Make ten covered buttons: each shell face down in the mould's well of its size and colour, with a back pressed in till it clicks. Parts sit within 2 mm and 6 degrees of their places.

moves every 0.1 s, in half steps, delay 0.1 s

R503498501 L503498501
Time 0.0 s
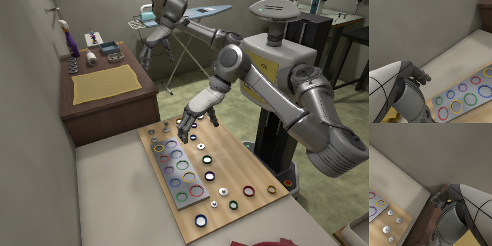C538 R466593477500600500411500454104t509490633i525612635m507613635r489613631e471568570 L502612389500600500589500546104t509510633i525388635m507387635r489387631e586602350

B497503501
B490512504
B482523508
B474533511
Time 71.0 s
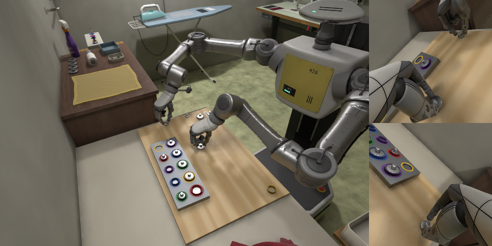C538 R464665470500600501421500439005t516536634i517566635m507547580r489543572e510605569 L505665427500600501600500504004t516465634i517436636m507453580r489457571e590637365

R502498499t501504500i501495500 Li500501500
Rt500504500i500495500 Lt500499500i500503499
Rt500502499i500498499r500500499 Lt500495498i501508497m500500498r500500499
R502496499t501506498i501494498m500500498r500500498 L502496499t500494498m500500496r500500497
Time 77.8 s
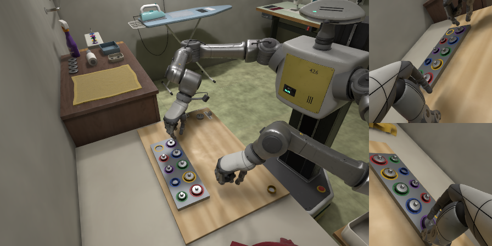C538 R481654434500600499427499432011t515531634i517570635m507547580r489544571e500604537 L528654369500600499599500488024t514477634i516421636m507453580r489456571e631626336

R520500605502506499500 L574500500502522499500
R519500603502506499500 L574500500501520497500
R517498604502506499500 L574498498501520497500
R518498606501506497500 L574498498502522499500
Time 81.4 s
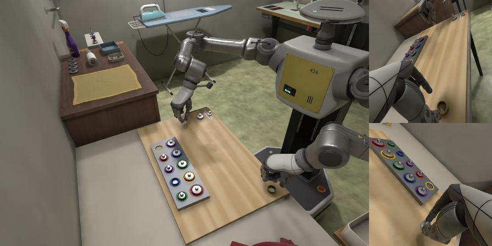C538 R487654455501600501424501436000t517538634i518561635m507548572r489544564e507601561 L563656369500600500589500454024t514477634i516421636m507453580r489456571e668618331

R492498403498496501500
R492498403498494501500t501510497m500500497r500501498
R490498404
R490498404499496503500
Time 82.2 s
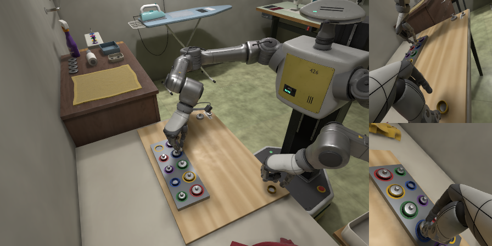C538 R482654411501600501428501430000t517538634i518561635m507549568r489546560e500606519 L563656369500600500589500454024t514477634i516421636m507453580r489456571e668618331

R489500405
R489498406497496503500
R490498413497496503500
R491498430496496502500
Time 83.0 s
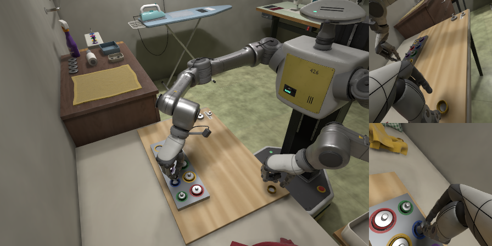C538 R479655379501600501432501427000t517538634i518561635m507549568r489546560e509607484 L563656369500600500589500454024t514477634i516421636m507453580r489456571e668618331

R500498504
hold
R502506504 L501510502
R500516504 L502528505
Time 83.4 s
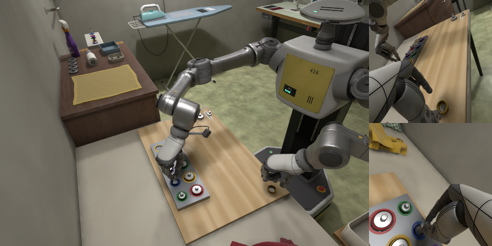C538 R478655379500600500432500427000t517538634i518561635m507549568r489546560e509607484 L563656369500600500589500454024t514477634i516421636m507453580r489456571e668618331

R500522504499500503500 L502540505
R500520504 L503538503498502501500
R500514504500500500500t501505498i501495498 L501528502t500497500i500505499
R502508504t500501500i500499500 L502518504t501495500i501507499
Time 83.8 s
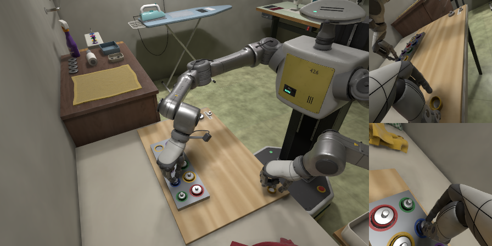C538 R478660379499600500432499427000t517538634i518561635m507549568r489546560e509609485 L564665369500600500588500453024t514477634i516421636m507453580r489456571e669622332

R501504502t500499500i500501500 L501510502
Lt501496500i500504500
Rt500499500i500501500 Lt501497500i500503500
R502498504t500499500i500501500 L502498504t501497500i500503500
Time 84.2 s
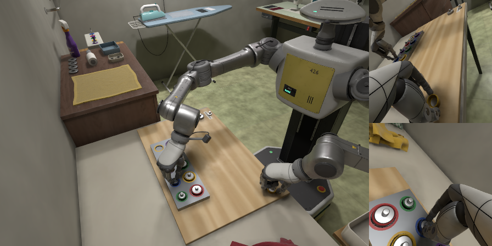C538 R478661379500600500432500427003t516537634i518563636m507549568r489546560e509610484 L564667369500600500588500453015t515472634i517427635m507453580r489456571e669623332

R502496504t499496500i499505500 Lt500499500i500501500
R502494504i499504500 Lt500495499i500504499m499500499r500500499
R501486502i499504500m500499503r500499503 L501490502t500491498i501509498m500500496r500500497
R501478502t500499500m500498505r500499506 L501474502t500490497i501510497
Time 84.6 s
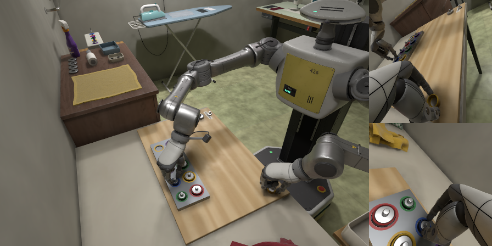C538 R478660379500600500432500427008t516533634i517567636m507549568r489546560e509610485 L564667369500600500588500453014t515471634i516428635m507453580r489456571e669623332

R507478510m500499508r500499507 L501462502t501489497i502511497m500500496r500500497
R518486525m500501505r500499506 L499460503t500489497m500500497r500500497
R518500527m500500503r500499505 L500462504t500489498i501510498m500500497r500500497
R509512516m500500502r500498504 L501464502t501489498m500500497r500500497
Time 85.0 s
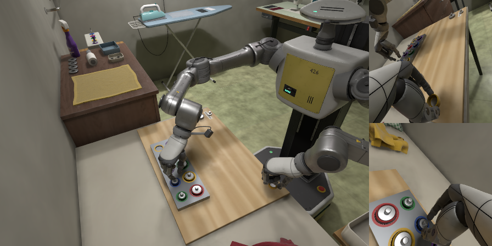C538 R480657382499600500432499427009t516533634i517568636m507548575r489545568e507608487 L564659369500600500588500453013t515470634i517429635m507453575r489456567e669620331

R501520506m500500502 L493472505500498500500t501489498m500500497r500499497
R498530505i500501500m500500502 L480484513t500489497m500500497r500499497
R497536508m500500502 L460492522499496498500t501490497m500500497r500499497
R497536508m500500502 L441498530499494498500t501490497i502511497m500499497
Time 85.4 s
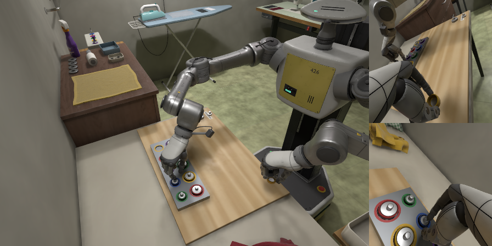C538 R481658383499600498432498427008t516533634i517567635m507547577r489543571e507609489 L561654371500600499589500454013t515470634i516429635m507453571r489455563e666618331

R500522504i499502501m500500502 L428498536500494500500t500490498r500499498
R503498503 L424498540500494500500t500490498
R509484511505498498500t500498500i499505501 L425498542500492500500t500490498m500499499r500498499
R515478528i499505501 L427496543501492502500t500489497
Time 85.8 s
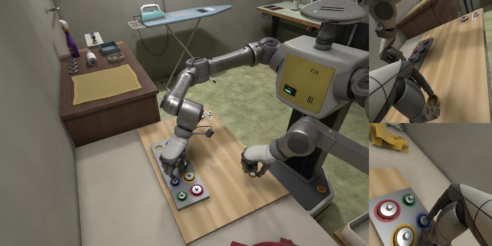C538 R481658383499600499432499427009t516533634i516568635m507547579r489543571e507609489 L545654379501600500591499458013t515470634i517429635m507452568r489454561e648623332

R522476554500496500500i500502500 L428494545499492503500t500489497
R529482577499492498500i500499500 L428496545499492503500t500489497
R533490590501490497500e477508587 L427498543499494503500t500489497
R536496596502490499500 L426498541499494503500t500489497
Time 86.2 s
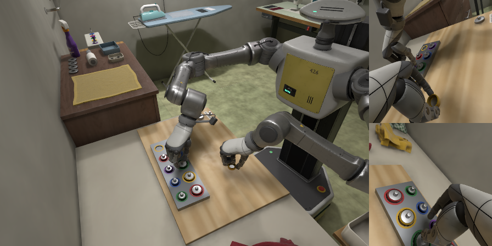C538 R486654396499600499435499424012t515531634i516571636m507547580r489543571e503606501 L529654388501600500593499464014t515470634i517429635m507451568r489453560e629627337

R536498598502490499500 L426498539498492501500t500489497
R537498599501490497500 L426498541498492501500t500489497
R538500601501490497500 L426498541499492503500t500489497
R537498599501490497500 L426498541501492502500t500489497
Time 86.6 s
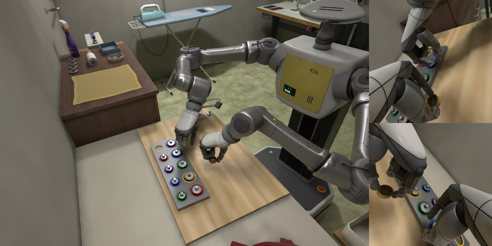C538 R494654417499600499441499419012t515531634i516570636m507547580r489543571e500607522 L512654397501600499595499469014t515470634i517429635m507451568r489453560e611627345

R539498599501490497500 L426500541501492502500t500489497e431494548
R537500599501490497500 L427498539499492503500t500489498
R537498599502490499500 L427498539499494503500t500489498
R538498597502490499500 L427498539499494503500t500489497
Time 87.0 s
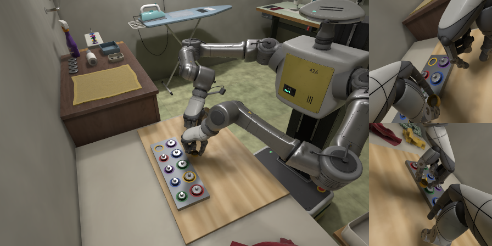C538 R502654439499600499447498415012t515531634i516570636m507547580r489543571e502605544 L496654406502600500597498474014t515470634i517429635m507451568r489453560e596625355

R538498597501490497500 L427498539499492503500t500489497
R538498597501490497500 L427498539500492504500t500489497
R538498597502490499500 L427498537500492504500t500489497
R538498597502490499500 L428498536501492502500t500489497
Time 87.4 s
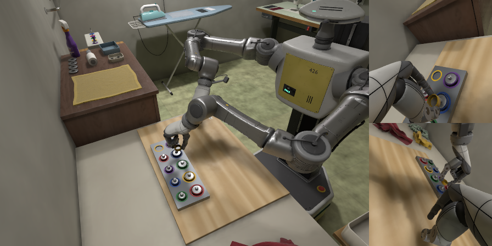C538 R510654460499600499454499411012t515531634i516570636m507547580r489543571e509601567 L479654415501600499598499479014t515470634i517429635m507451568r489453560e583623369

R537500593501490497500 L430498535501492502500t500489497
R534500588501492497500 L435498535499494503500t500489497
R528504573501494497500 L445500529500494504500t500489497
R522508554501494497500 L461500520500494504500t500490497
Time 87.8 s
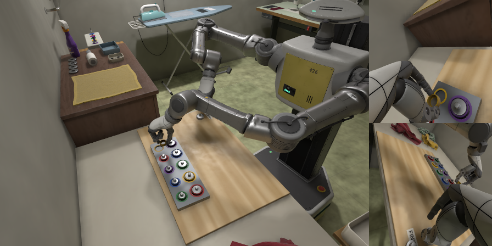C538 R517655480499600499459499409012t515531634i516570636m507547580r489543571e524593587 L464654423502600500599498484014t515470634i517429635m507451568r489453560e571618387

R514508531502496499500 L477502508t500490498
R507504512 L491500500t500489498
Lt500489498
Lt500489497
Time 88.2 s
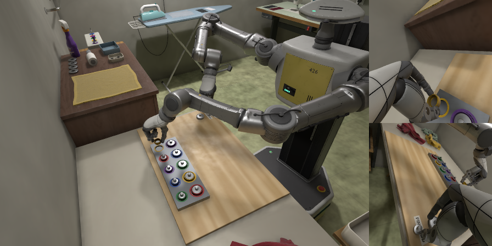C538 R519656486500600500461500408012t515531634i516570636m507547580r489543571e531588594 L459655425501600500599499486014t515470634i517429635m507451568r489453560e568617395

Lt500489497
L504498500t500489497
Lt500489497
Lt500489497
R504498498 Lt500489497
Lt500489497
Lt500489497
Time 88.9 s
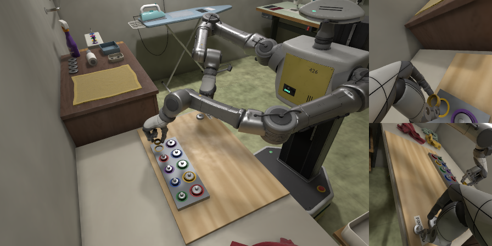C538 R519656486500600500461500408012t515531634i516570636m507547580r489543571e531588594 L459655425500600499599500486014t515470634i517429635m507451568r489453560e568617395

Lt500489497
R502500499 L504500500t500490498
R504514498 L504514498t500490498
R504530498 L504530498t500489498
R504534498 L504534498t501489497
R502528499t500501500i500498500 L504526498t501492498i501508498
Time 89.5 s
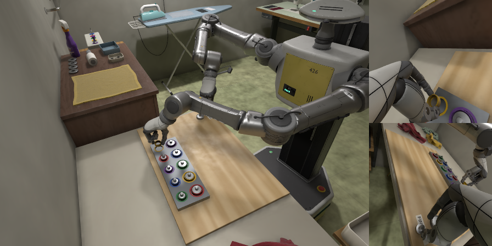C538 R520660486500600500462500408012t515531634i516570636m507547580r489543571e530590593 L459658425500600500599500486014t515470634i517430635m507451568r489453560e568619395

R504518498t501505500i501495500 L504514498t500497499i500503499
R504510498i501495500 L504504500t500501500i500499500
R504504500i501494500
R503500501t500504500i500495500 L502498499t500501500i500499500
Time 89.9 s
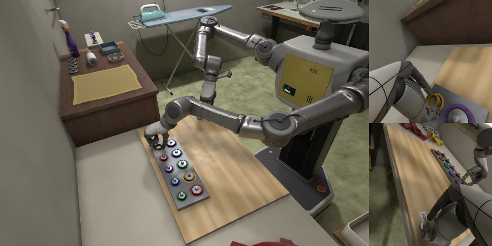C538 R520665486500600500461500408006t516534634i517566636m507547580r489543571e529592593 L459663425500600499599500486015t515471634i517429635m507451568r489453560e569622395

Ri500495500 Lt500501500i500499500
Rt500504500i500494500 Lt499503500i500497500
Rt500501499i500497499 L504496500t499504500i500495500
R502496499t500506498i501493497m500500499r500501499 L504490500
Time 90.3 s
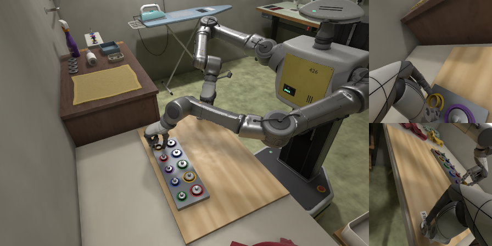C538 R520665486500600500461500408001t516537634i517562636m507547580r489543571e529592593 L459663425500600499599500486018t515473634i517427635m507451568r489453560e568622395

R502482499t501510497i502490496m500500496r500500497 L504478498m500501504r500502504e496482502
R501466497t501512496i502490496 L505466498t500501500m500502508r500501505
R493460488500502500500t501512496i502490496m500500497r500500497 L520466487t500504500i500496500m500502508r500501506
R481460476499504498500t501511496i502489496m500500497r500500497 L535472476502498499500t499508500i500492500m500500507r500501506
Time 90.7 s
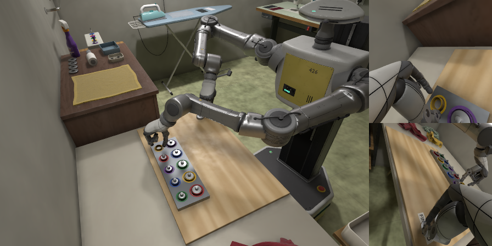C538 R519661486500600500461500408000t516537634i518560635m507547577r489543569e529591593 L459659425500600499599500487022t514476634i517423635m507453571r489454563e568619394

R467468460500508500500t501511497m500500497r500500497 L554480459502494499500t499508500i500491500m500500505
R454476450500510500500t501510497m500500497r500500497 L569486448500494500500t499506500r500502504
R450486446500512500500t501510497m500500497r500501497e452524445 L579492441500494500500
R447494445499512503500 L583496440502494499500r500501502
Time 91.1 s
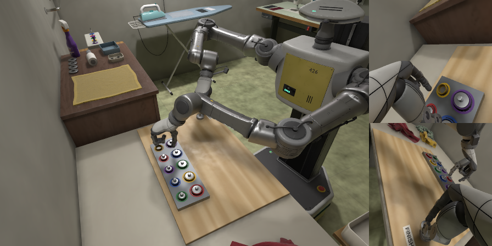C538 R512655478501600500457500410000t517538634i518561635m507547573r489543565e523594587 L470654417499600500599500490034t513484634i517414635m507453579r489456569e576621379

R446498443499512503500t501511497m500500497r500501497 L584494439501494497500e560510423
R446500443501512502500 L582488438501492497500
R446500443501512502500t501511497m500501497r500501498 L582484438501492497500
R446500441499512503500 L584484437501494497500
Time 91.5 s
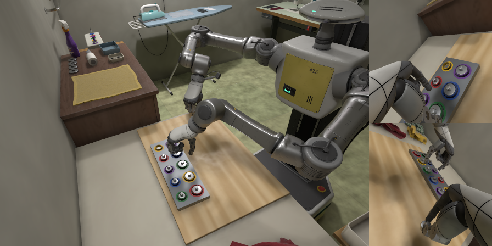C538 R500654466501600500449500414000t517538634i518561635m507548570r489545562e513599574 L487653403499600500600501495036t513485634i517413635m507453580r489457571e589624361

R444498442499512503500 L584484437499494498500
R445498444499512503500t501510497r500502499 L584486439499492498500
R446498443499512503500 L583484440501492497500
R446498443499512503500 L584484437501494497500
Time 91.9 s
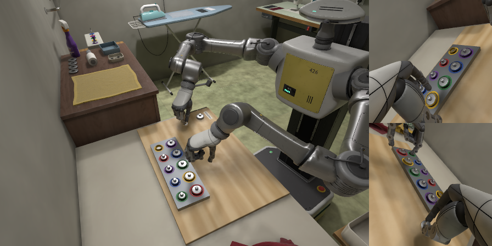C538 R487654453501600500441500419000t517538634i518561635m507549568r489546561e506604561 L505650390499600500600501501036t513485634i517413635m507453580r489457571e605625348

R444498442499512503500 L584484437501494497500
R444500442501512502500 L584484437501492497500e583484459
R444500442501512502500 L584484437499492498500
R445498444499512503500 L582484438499494498500
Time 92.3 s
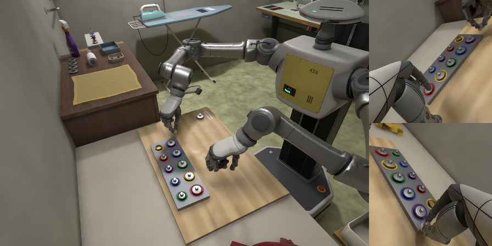C538 R474654440501600500434501425000t517538634i518561635m507549568r489547560e502606546 L522646376499600500600501506036t513485634i517413635m507453580r489457571e623623338

R449498448499512503500 L577484442501494497500
R453498453499512503500 L570486450502494499500
R462502464499510503500 L555490461500496500500
R474502476 L538492472499496498500
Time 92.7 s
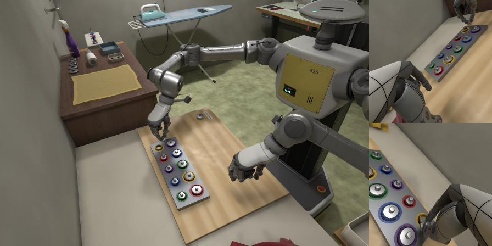C538 R463654428501600500428501431000t517538634i518561635m507549568r489547560e500607531 L539643364499600500599501511036t513485634i517413635m507453580r489457571e643620332

R486502489499502503500 L520494487
hold
hold
hold
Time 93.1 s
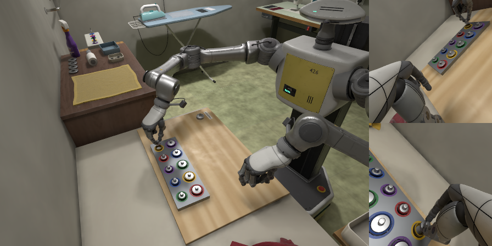C538 R459655425500600500426500432000t517538634i518561635m507549568r489547560e500608526 L544642360500600500599500513036t513485634i517413635m507453580r489457571e648618331

hold
hold
R502498504
hold
hold
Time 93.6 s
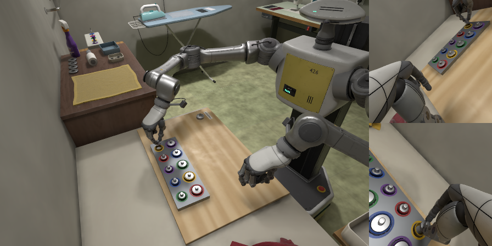C538 R459655425500600500426500432000t517538634i518561635m507549568r489547560e500608527 L544642360500600500599500513036t513485634i517413635m507453580r489457571e648618331

R501498502
hold
R501500502
R500510500
R502520499
R503522501
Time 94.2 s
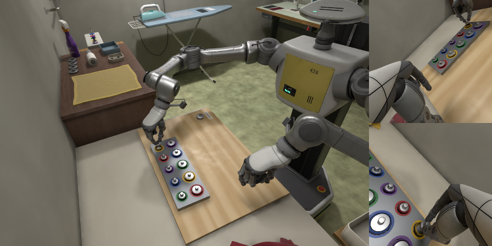C538 R459656425500600500426500432000t517538634i518561635m507549568r489547560e500608527 L544642360500600500599500513036t513485634i517413635m507453580r489457571e648618331

R503516501t502508498i501492498
R503510501t500503499i500497499
R503508501t500499500i500500499
Ri500500499
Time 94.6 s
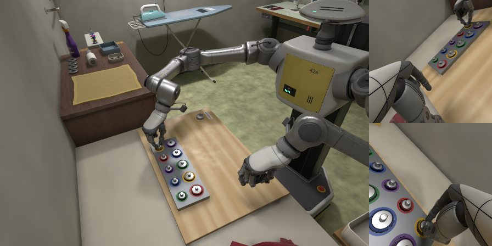C538 R459660425500600500426500432001t516538634i518561636m507548568r489547560e500610527 L544642360500600500599500513036t513485634i517413635m507453580r489457571e648618331

R501500502t500499500i500501500
Rt500499500i500501500
Rt500497500i500503500
R501494502t500496500i500504500
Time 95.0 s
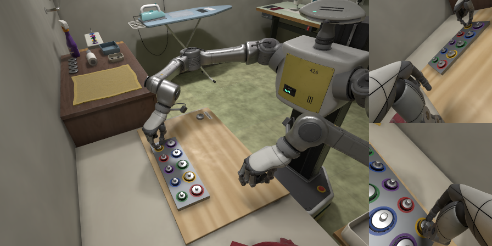C538 R459661425500600500426500432004t516536634i518563635m507548568r489547560e500610527 L544642360500600500599500513036t513485634i517413635m507453580r489457571e648618331

R501490502i499505500m500500502r500499502
R503482501t500499500m500500504r500497506
R505476502i499502500m500499505r500497507
R515482513m499499508r500498507
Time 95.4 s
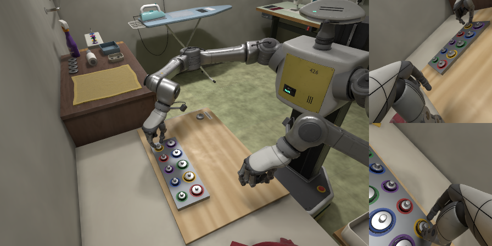C538 R459658425500600500426500432009t516533634i517568635m507548571r489545564e500610527 L544642360500600500599500513036t513485634i517413635m507453580r489457571e648618331

R522494525r500499505
R516506521m499501504r500500504
R506516508m500500502
R499524503m500500502
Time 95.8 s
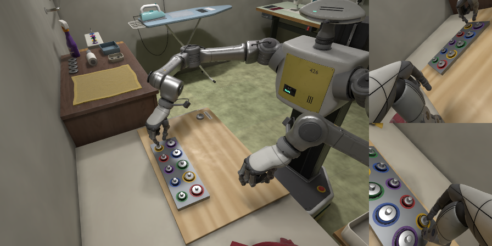C538 R462658428500600500426499432009t516533634i517568635m506548577r489544570e500608531 L544642360500600500599500513036t513485634i517413635m507453580r489457571e648618331

R498534505
R497534508i499502501m500500502
R500530509i499503501
R502510505i499504502
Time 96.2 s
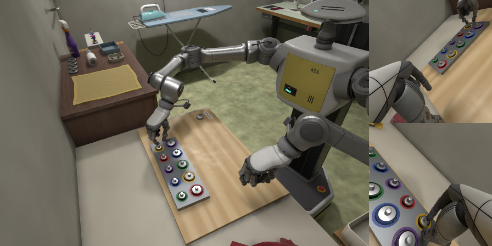C538 R462659428499600498426497432008t516533634i517566634m507547580r489544571e500610531 L544642360500600500599500513036t513485634i517413635m507453580r489457571e648618331

R506488504t499497500i498508502
R512480517504502498500t499494500i498512502
R518476536t499490500i499514500
R527476556500502500500t498489500
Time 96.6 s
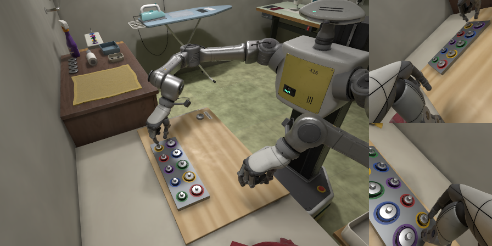C538 R463656430500600500426499433016t515529634i515575636m507547580r489544571e500608532 L543643359500600500599500513036t513485634i517413635m507453580r489457571e648618331

R533480571500504500500t498489500i501508499
R535480581t499491500i501506500
R537478584501504497500
R538476586501506497500i500502500
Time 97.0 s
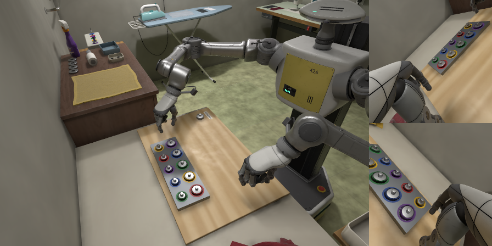C538 R470652446499600499424499435034t513517634i516586636m507547580r489544571e502604547 L544642360500600500599500513036t513485634i517413635m507453580r489457571e648618331

R540476585
R540474585502504499500
R538476586502504499500
R537478580501504497500
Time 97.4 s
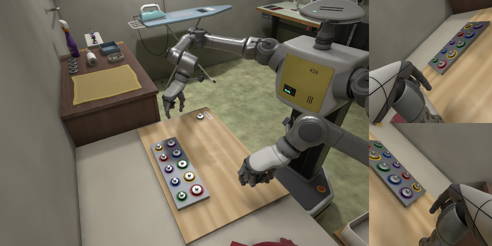C538 R478647464499600499422499438036t513515634i516587636m507547580r489544571e509598565 L544642360500600500599500513036t513485634i517413635m507453580r489457571e648618331

R533478571501504497500
R525484557
R518488540
R509492520
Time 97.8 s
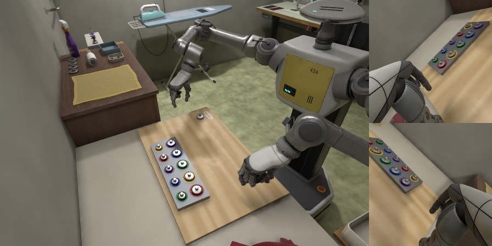C538 R485643478499600500421499439036t513515634i516587636m507547580r489544571e518592580 L544642360500600500599500513036t513485634i517413635m507453580r489457571e648618331

hold
R503500501500502500500
R503500501
hold
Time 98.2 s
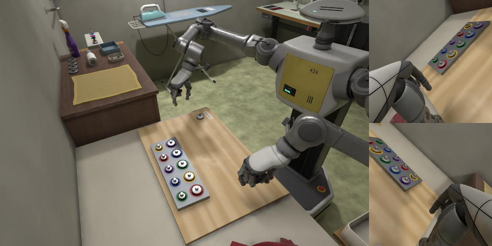C538 R485643480500600500420499440036t513515634i516587636m507547580r489544571e520591582 L544643360500600500599500513036t513485634i517413635m507453580r489457571e648618331

hold
hold
hold
hold
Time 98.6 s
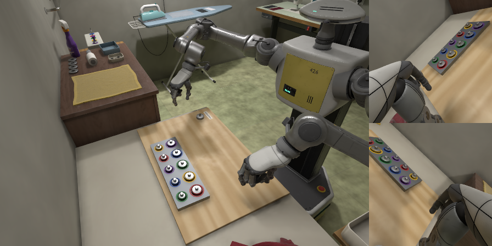C538 R485643480500600500420500440036t513515634i516587636m507547580r489544571e520591582 L544642360500600500599500513036t513485634i517413635m507453580r489457571e648618331

hold
hold
hold
hold
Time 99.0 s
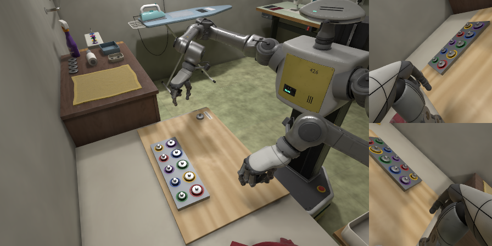C538 R485643480500600500420500440036t513515634i516587636m507547580r489544571e520591582 L544642360500600500599500513036t513485634i517413635m507453580r489457571e648618331

done
